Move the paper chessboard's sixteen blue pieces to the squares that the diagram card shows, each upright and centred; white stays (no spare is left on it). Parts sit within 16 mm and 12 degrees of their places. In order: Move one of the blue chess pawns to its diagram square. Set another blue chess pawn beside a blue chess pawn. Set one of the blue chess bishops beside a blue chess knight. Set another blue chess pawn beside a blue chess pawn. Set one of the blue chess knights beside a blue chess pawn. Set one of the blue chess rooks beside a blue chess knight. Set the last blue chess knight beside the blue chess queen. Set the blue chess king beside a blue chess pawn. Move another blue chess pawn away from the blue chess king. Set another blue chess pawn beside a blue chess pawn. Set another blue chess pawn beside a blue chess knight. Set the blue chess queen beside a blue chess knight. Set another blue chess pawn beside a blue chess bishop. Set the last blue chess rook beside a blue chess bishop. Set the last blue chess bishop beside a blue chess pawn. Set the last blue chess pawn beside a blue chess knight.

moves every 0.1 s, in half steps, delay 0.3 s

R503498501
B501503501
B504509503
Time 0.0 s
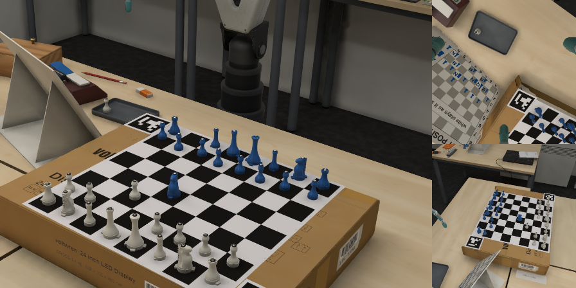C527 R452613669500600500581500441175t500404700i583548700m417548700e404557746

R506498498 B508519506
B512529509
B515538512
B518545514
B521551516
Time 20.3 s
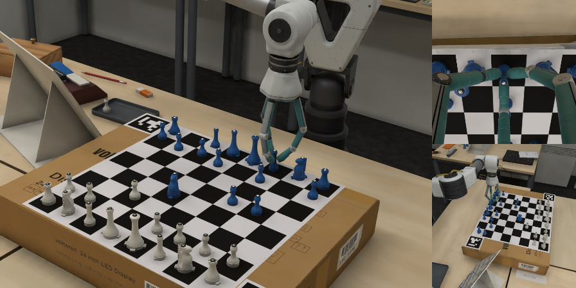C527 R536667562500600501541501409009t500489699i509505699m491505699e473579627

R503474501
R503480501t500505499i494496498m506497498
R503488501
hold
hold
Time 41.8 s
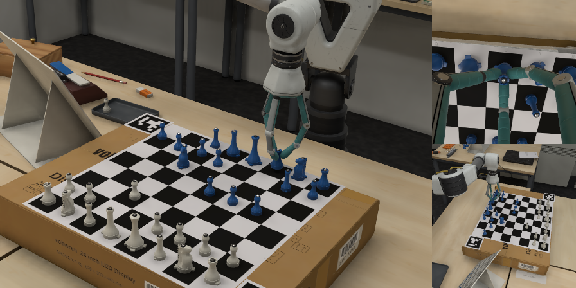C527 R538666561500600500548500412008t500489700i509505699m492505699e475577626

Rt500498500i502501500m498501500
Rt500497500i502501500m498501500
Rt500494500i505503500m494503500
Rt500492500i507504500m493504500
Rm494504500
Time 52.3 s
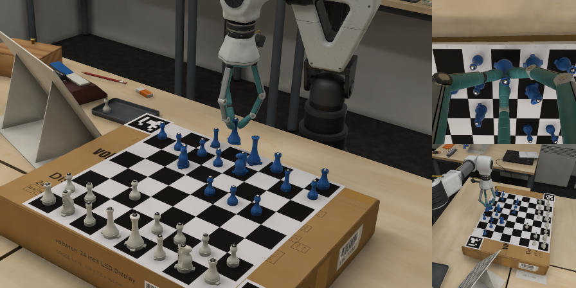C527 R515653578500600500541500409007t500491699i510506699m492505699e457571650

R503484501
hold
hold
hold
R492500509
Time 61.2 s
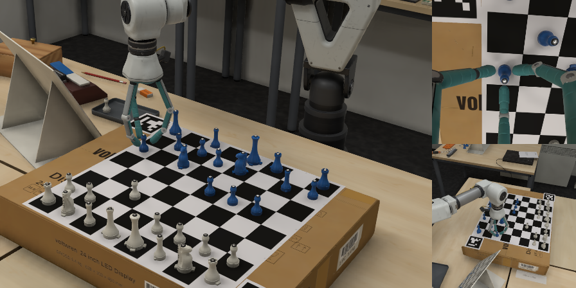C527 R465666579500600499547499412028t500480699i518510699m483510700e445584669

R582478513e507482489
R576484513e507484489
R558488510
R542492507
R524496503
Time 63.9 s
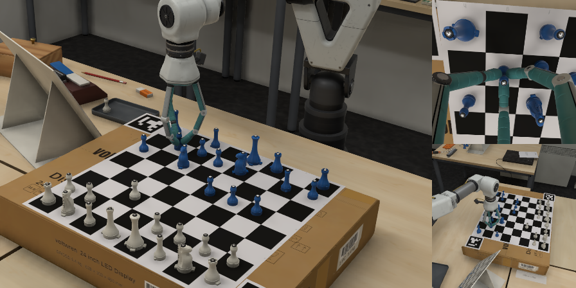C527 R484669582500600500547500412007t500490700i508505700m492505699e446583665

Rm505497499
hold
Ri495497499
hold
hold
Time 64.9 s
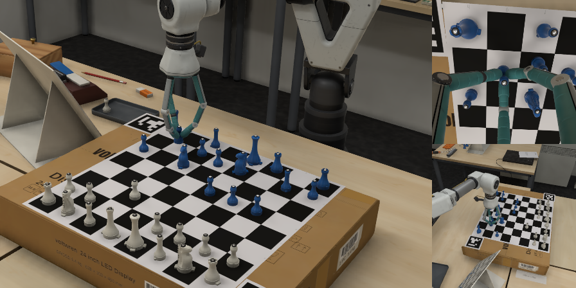C527 R483665581500600500547500412005t500490699i508504699m493504699e447582665

R473522463
R486524477
R495518491t500502500i496498499m504498499
R500510500t500501500i499499500m501499500
R503502501t500499500i501500500m499500500
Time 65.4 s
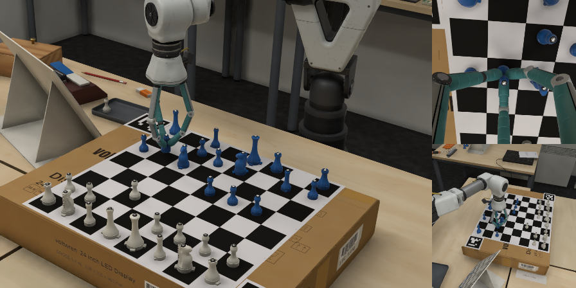C527 R476667572500600500547500412005t500490699i508504699m493504699e449583659

Ri501501500m499501500
Rt500498500i502501500m498501500
Rt500498500i502502500m498502500
Rt500494500i506503500m494504500
Rt500492500i508504500m492505500
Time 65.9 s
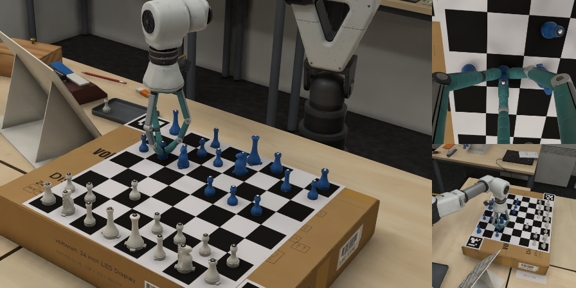C527 R476669571500600500547500412008t500489699i509505700m491505700e449584658

Rt500494500
hold
hold
hold
R503484501
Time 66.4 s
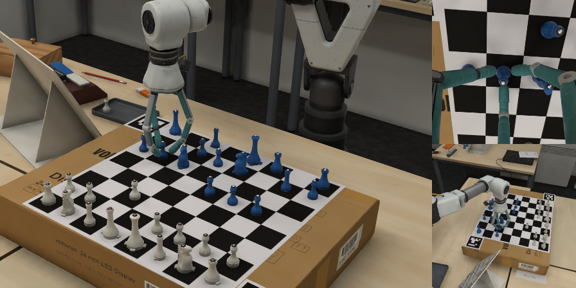C527 R476669571500600500547500412027t500480699i518510700m483510700e449584658

R504470501
R516450499
R532442496
R562444490
R585454485e525474462
R603472481e533474451
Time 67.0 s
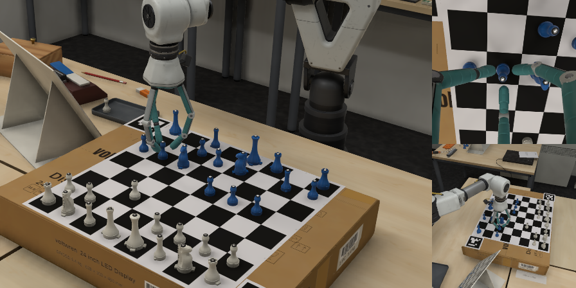C527 R477664571500600500547500412028t500480699i518510700m482510700e450581658

R609484479
R601492482
R585496485499500498500
R560504491
R537512496
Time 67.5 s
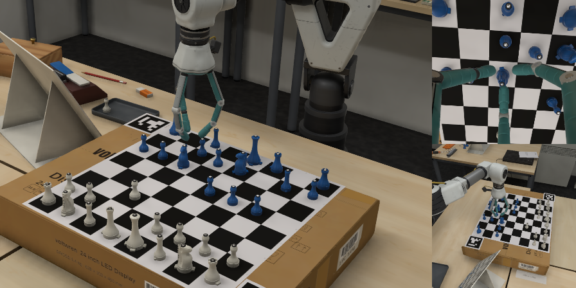C527 R496657567499600500547500412028t500480699i518510700m482510700e457576648

R518510498
R509504501
hold
hold
hold
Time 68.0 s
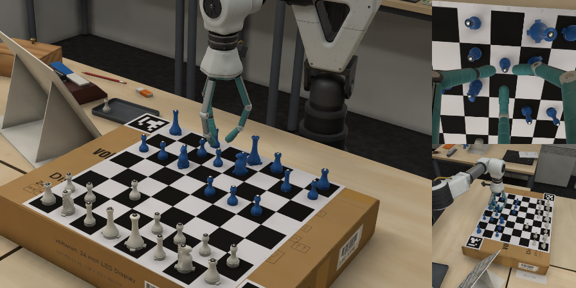C527 R506658565500600500547500412028t500480699i518510700m482510700e459576644

R502514499
R502530499e502510493
R502546499e498520494
R503550501t500502501i496498500m503498500e496526495
R503542501t500508501i492496500m508496500e496526495
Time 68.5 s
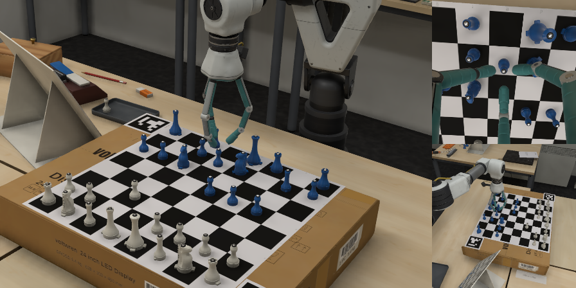C527 R506661565500600500547500412028t500480699i518510700m482510700e459577644

R501528502t500510500i495497500m505497500e499514496
R503512501i495497500m505497500e499508498
Rt500503499i496498499m503498499
Rt500504499i493496498m507496498
Rt500501499i498499499m502499499
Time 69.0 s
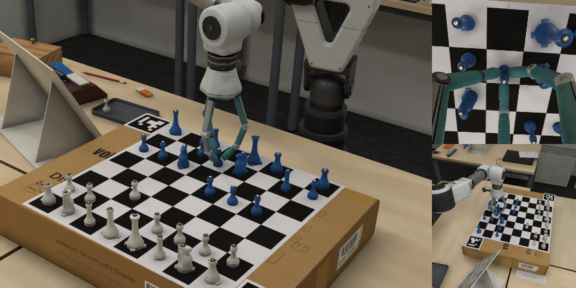C527 R506669565500600500547500412011t500490700i511506700m489506700e459581643

Rt500504498i495497498m504498498
Rt500504499
R503490501
R503482501
R503474501m504497499
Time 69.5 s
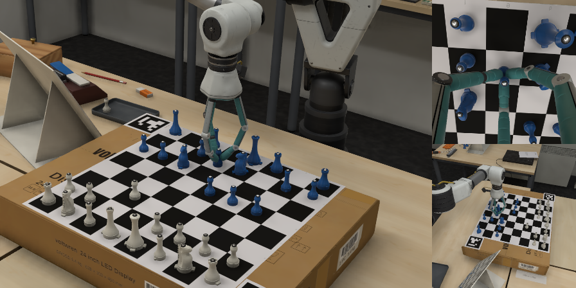C527 R506669565500600500547500412005t500492699i508504699m492505699e459581643

R503472501
R503478501
hold
hold
hold
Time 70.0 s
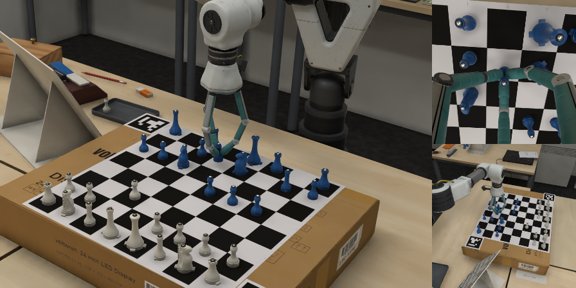C527 R506665565500600500547499412005t500492699i508504699m492505699e459579643

R495498491
R487498479501502502500
R476500464501504502500
R468502454501506502500
R469512456500508500500
R476520466
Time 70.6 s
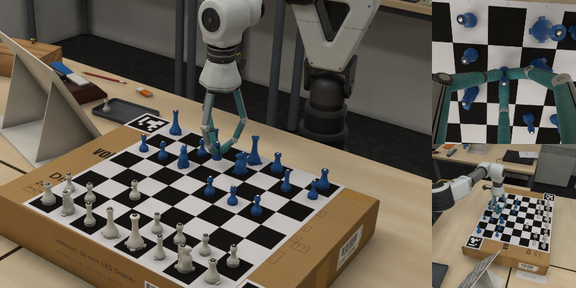C527 R504665563500600500546500411005t500492699i508504699m492505699e460580642

R487524481498506501500e505510490
R496518493t500502499i496499499m503498499e504506492
R500508500t500501500i499500500m501499500
Rt500499500i501500500m499500500
Rt500499500i501500500m499501500
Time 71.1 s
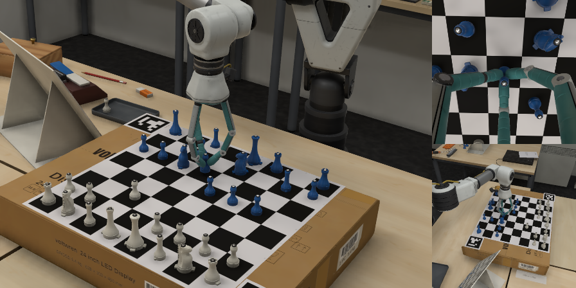C527 R499669555500600500542500409005t500492699i508504699m492505699e462582638

Rt500498500i502501500m498501500
Rt500497500i502501500m498501500
Rt500494500i505503500m495503500
Rt500491500i507504500m493504500
hold
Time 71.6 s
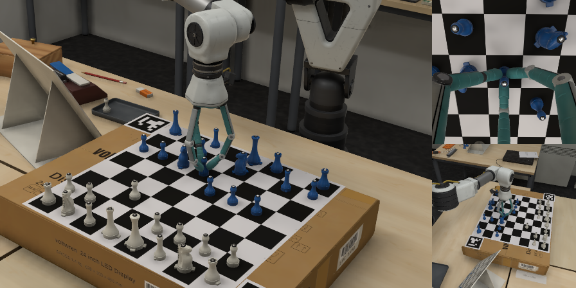C527 R498669555500600500542500409010t500490699i510506699m490506699e462582638

hold
Rt500499500
hold
hold
R503484501
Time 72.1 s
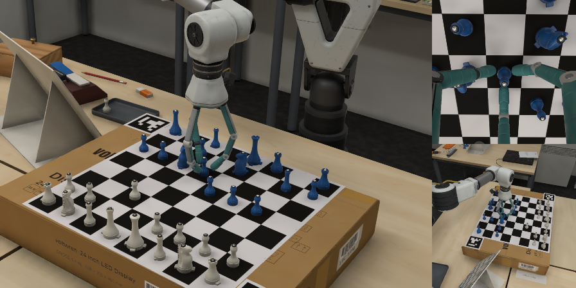C527 R498669555500600500542500409027t500480699i517510699m482510699e462582638

R505470503502500499500t500497500i503502500m498501500
R515450506
R528438514
R550436526
R571442538
R589456547e511466501
R596468549
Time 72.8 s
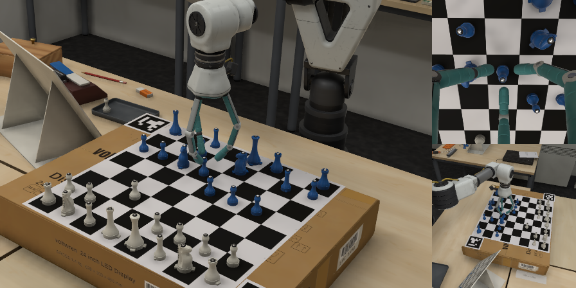C527 R501661556500600500541500409033t500477699i520512700m481511699e462578639

R589478547
R576482540
R557486532
R541490522
R525496513
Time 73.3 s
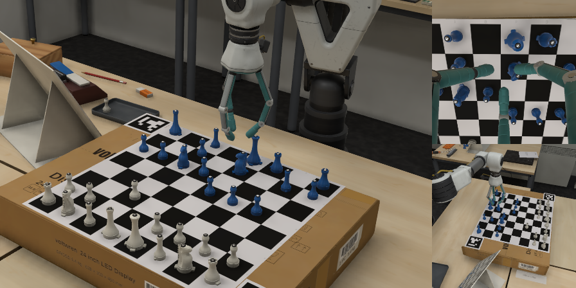C527 R519653566500600500542500409033t500477699i520512700m481511699e465571639

hold
hold
hold
hold
R503512501
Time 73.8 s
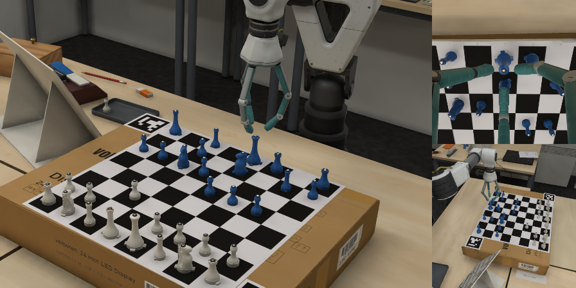C527 R526652569500600501541500409033t500477699i520512700m481511699e466570638

R501530502498500501500
R501546502
R501550502t500502500i498499500m502499500e494524496
R503540501t500508500i493496500m507496500e495518497
R504526501t500512500i490494500m510494500e499512496
R503512501t500502499i497498499m503499499
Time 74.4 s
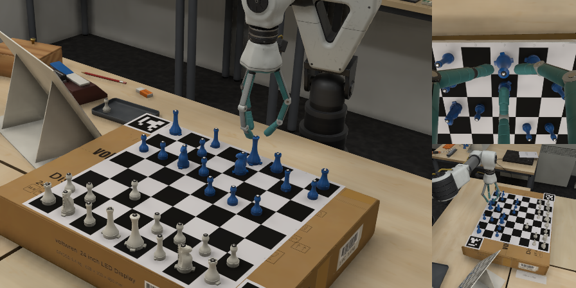C527 R526657569500600500541500409033t500477699i520512700m481511699e465573638

Rt500504499i494496498m506497498
Rt500503500i497498500m503499500
Rt500504499i496498499m504497499
Ri497499499
R502496499t500503499i495497498m504497498
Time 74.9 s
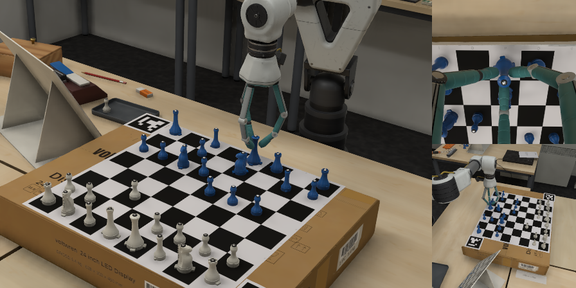C527 R526663569500600500542500409012t500487699i510506698m490506698e465575637

R503488501i496498499m504498499
R503476501
R503464501
R503462501
R503472501
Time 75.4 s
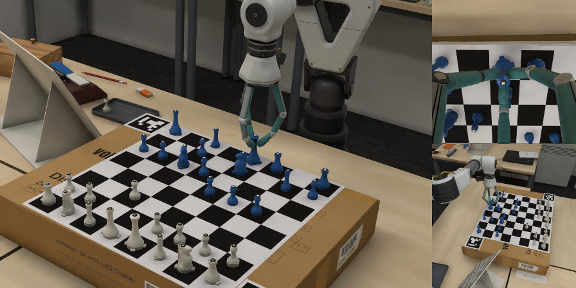C527 R526662569500600500542500409008t500489699i509505698m491505698e465574637

hold
hold
hold
R504484499
R504472494
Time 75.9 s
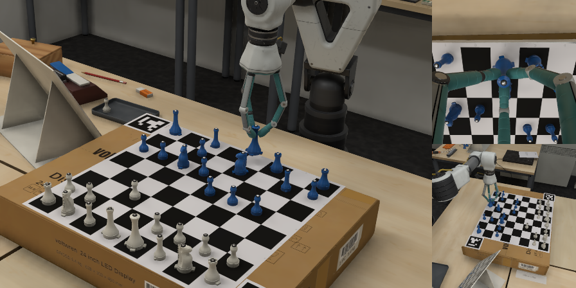C527 R526656569500600500541500409008t500489699i509505699m491505698e465572638

R507462477
R512464454e529488474
R516474427e544494456
R521492411e555504444
R517524419
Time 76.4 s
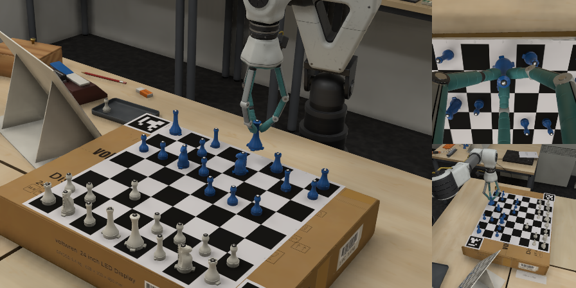C527 R526651565500600500542500409008t500489699i509505699m492505698e468570636

R515548436
R510560465
R506554485
R501540497
R503526501t500502500i497498499m503498499
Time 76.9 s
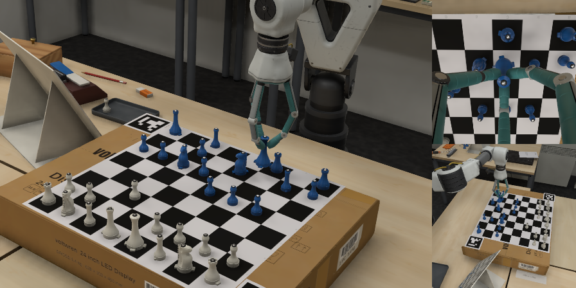C527 R529657550500600501542501409008t500489699i509505699m492505698e477574625

R503512501t500501500i499499500m501499500
Rt500499500i501500500m499500500
Ri501501500m499501500
Rt500498500i502501500m498501500
Rt500497500i502502500m498502500
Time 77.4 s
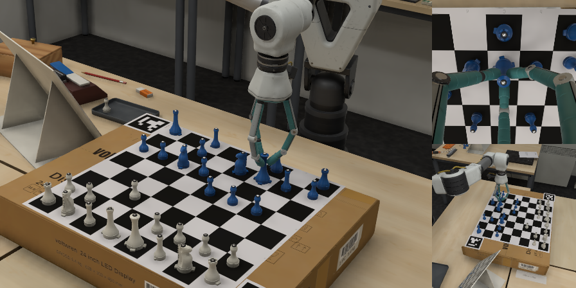C527 R529663549500600500542500409010t500488699i510505699m491506699e477578624

Rt500494500i505503500m494503500
R503498501t500492500i507504500m492504500
Ri507504501m493504501
hold
hold
Rt500499501m499500500
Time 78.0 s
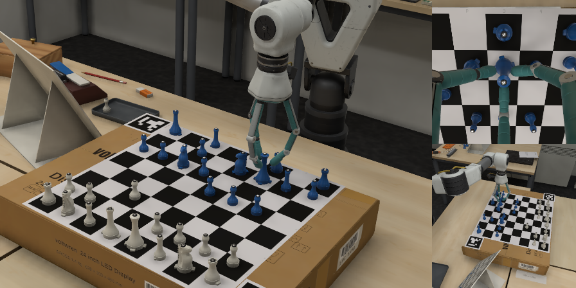C527 R529663549500600500542500409029t500479699i518510699m482510699e477578624

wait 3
R503486501
R503472501t500503500i498499500m502499500
R508450498t500505498i494497498m506497498e510478499
R516440492t500502500i498499500m502499500e519474494
R543454477e542478476
R567480461i502501501m498501501
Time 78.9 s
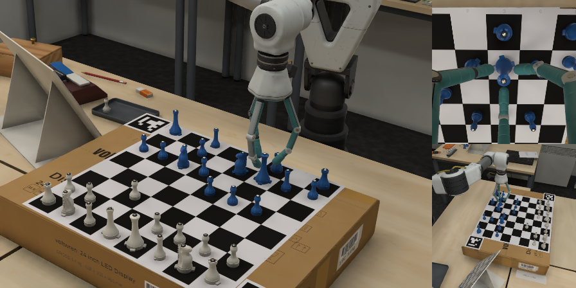C527 R529660549500600500542500409030t500479700i519511700m481511699e477576625

R587506450
R590518447
R582520454
R569518461
R551514471e552516472
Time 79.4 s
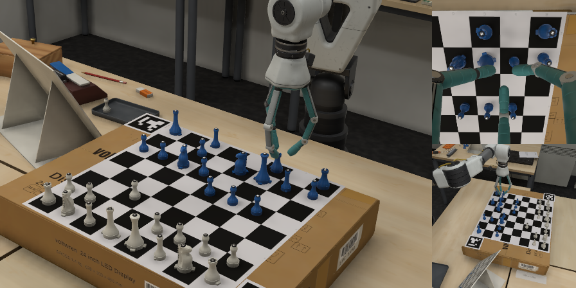C527 R541655542500600500542500409027t500480700i517510700m483510699e490575616

R538510481e540508481
R522504491
R512502498500500500500
hold
R503498501
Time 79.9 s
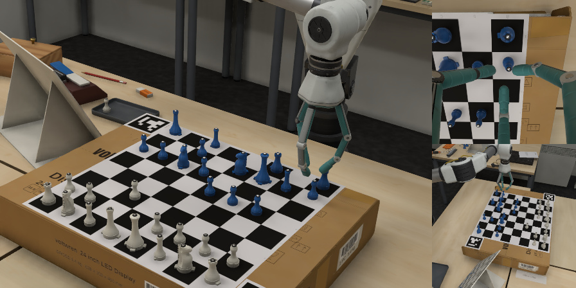C527 R553658535500600500541500409028t500480700i517510700m483510699e501577610

hold
R503500501
R501514502
R501530502
R503544501
R503550501t500504500i497498500m502499500
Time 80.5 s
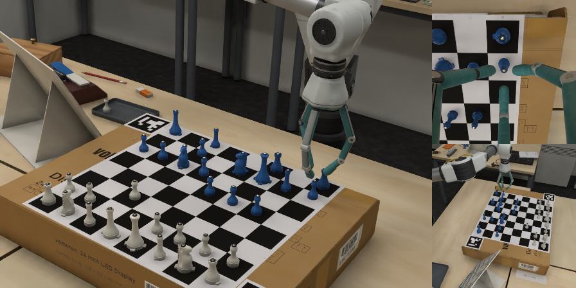C527 R554659534500600500542500409028t500480700i517510700m483510699e502578610

R503540501t500509500i492495500m507496500
R503528503t500506500i495497500m509495500
Rt500506500i495497500m504498500
Rt500502499i498499499
Rt500506498i493496498m504497498
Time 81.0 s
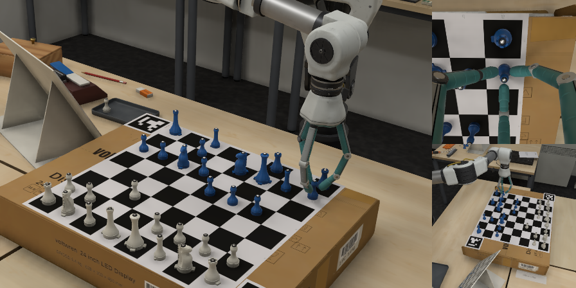C527 R554668534500600501542501409013t500487700i511507700m489507700e501583609

Rt500501500i498499500m502499500
Rt500502499i497498499m503498499
Rt500503499i497498498m504498498
R503490501t500504499i496497498m505497498
R503482501i496498499
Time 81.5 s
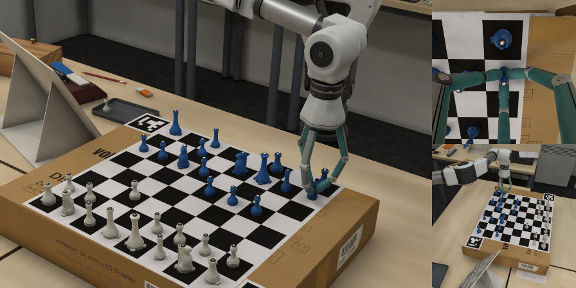C527 R554669535500600500542500409007t500491699i508505699m491505699e501583609

R503474501m504498499
R503474501
R501480502e503490501
Re503492501
hold
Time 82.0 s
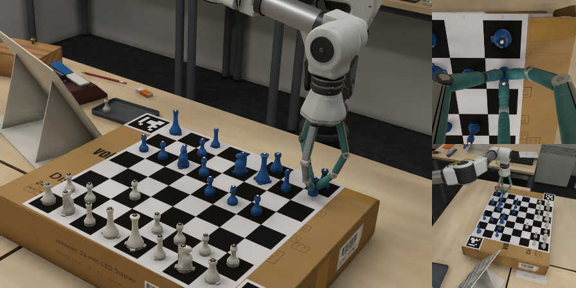C527 R554666534500600500542500409005t500492699i507505699m491505699e501582609

R503498501
hold
R502498499
R494498489
R484498476497500499500
R469498457
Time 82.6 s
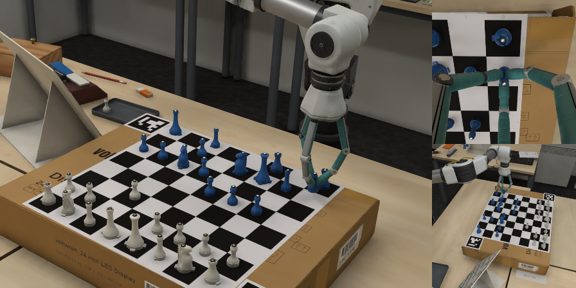C527 R554665534500600500542500409005t500492699i507505699m491505699e501581610

R459500444
R459510446
R469522457
R482526477
R492520490t500502499i497498499m503498499
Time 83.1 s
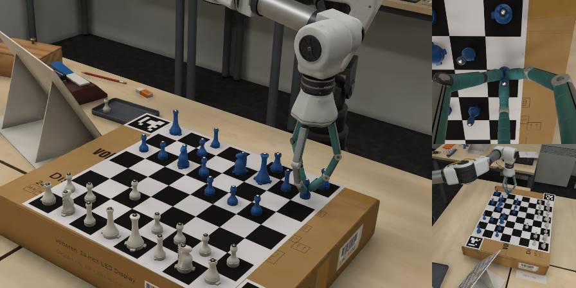C527 R547665525501600500542499409005t500492699i507505699m491505699e504584608

R499510498t500501500i499499500m501499500
R503504501t500499500i501500500m499500500
Rt500499500i501501500m499501500
Rt500498500i502501500m498501500
Rt500497500i502501500m498502500
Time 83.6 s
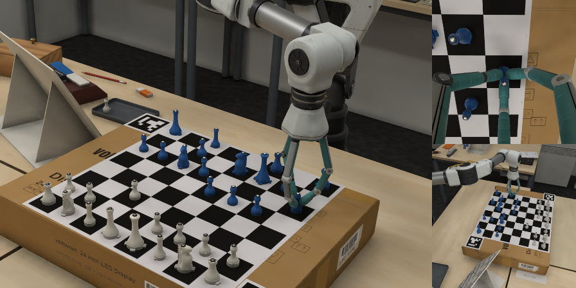C527 R544669522501600499542499409006t500491699i508505699m491505699e506588607

Rt500494500i505503500m495503500
Rt500491500i507504500m493504500
Ri506504500m495503500
Ri504502500
hold
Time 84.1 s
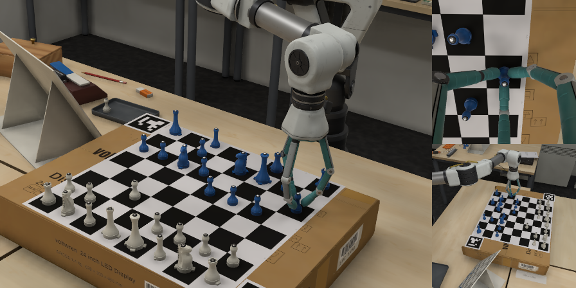C527 R544669522501600499542499409020t500484699i514508699m485509699e505588607

hold
R503486501503500501500e515490499
R503472503t500498500i501501500m499500500e516486497
R509452508e513474500
R516440518
R530440539
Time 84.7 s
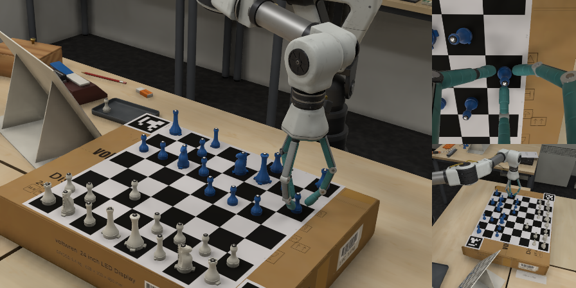C527 R544668522500600500542500409028t500480699i518510699m482510699e506586607

R543452560
R555472577
R558490582e475474514
R555500577
R549504566
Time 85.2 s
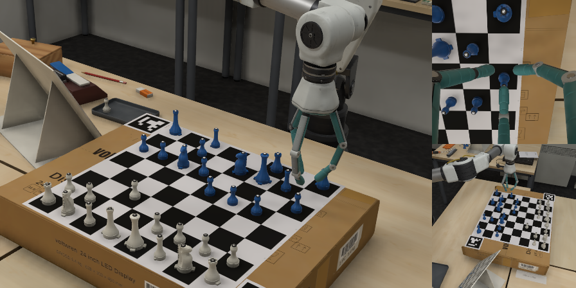C527 R551657531500600500542500409030t500478699i518511699m482510699e502578610

R537504549
R526504536
R515502520
hold
hold
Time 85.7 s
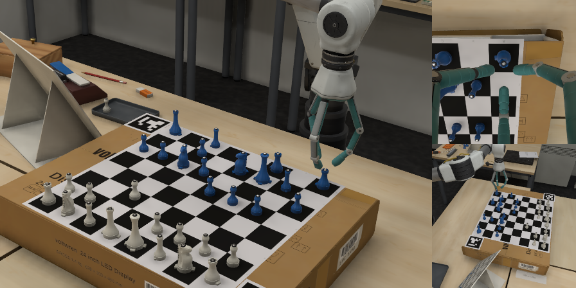C527 R560658544500600500542500409030t500478699i518511699m482510699e499575612

hold
R503498501
R503500501
R503510501
R503524501
R503538501
R503542501t500502500i498499500m502499500
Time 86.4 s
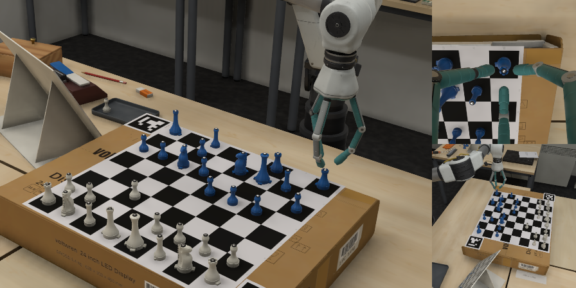C527 R561659545500600500541500409030t500478699i518511699m482510699e498575612

R503534501t500508500i493496500m507496500
R503522501t500503500i499499500m501499500
Rt500504499i495497498m506497498e502502499
Rt500501500i498499500m502499500
Rt500503501i497498501m503498501
